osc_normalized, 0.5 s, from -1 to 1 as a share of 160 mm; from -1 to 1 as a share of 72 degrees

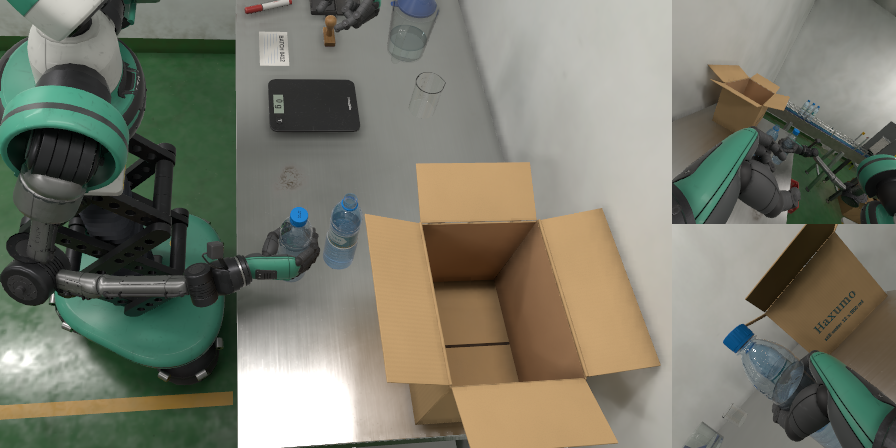R 432 -272 131, 54 84 -5, 84 -54 2, 13, tips 16 31 120, 16 63 121, 4 56 119, -12 61 120, -27 78 109. L 493 57 363, -80 -46 -40, -50 87 0, 27, tips 15 -18 124, 15 -76 126, 6 -44 74, -10 -40 66, -22 -39 60. Camera 341 -859 1126, 13 51 -85, 99 -9 10

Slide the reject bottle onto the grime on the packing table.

[-0.088, 0.592, 0.194, -0.005, -0.008, 0.213, 1.00, -0.009, -0.006, 0.000, 0.000, 0.001, -0.006, 0.000, 0.000, 0.000, 0.000, -0.022, 0.000, -0.006, -0.008, -0.002, 0.000, 0.000, 0.000, 0.000, 0.000, 0.000, 0.45, 0.000, 0.000, 0.000, 0.000, 0.000, 0.000, 0.000, 0.000, 0.000, 0.000, 0.000, 0.000, 0.000, 0.000, 0.000]
